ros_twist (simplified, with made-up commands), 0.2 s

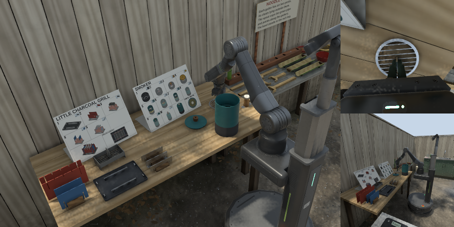R 616 -98 24, 0 0 -100, 36 -93 0, 3. Base. Camera -793 1118 1331, 69 -41 -60, -55 -83 -8

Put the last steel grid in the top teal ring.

twist: {linear: {x: 0.000, y: 0.001, z: 0.134}, angular: {x: 0.00, y: 0.00, z: 0.00}}
gripper: {position: 0.000}
cmd_vel: {linear: {x: 0.000, y: 0.000}, angular: {z: 0.00}}
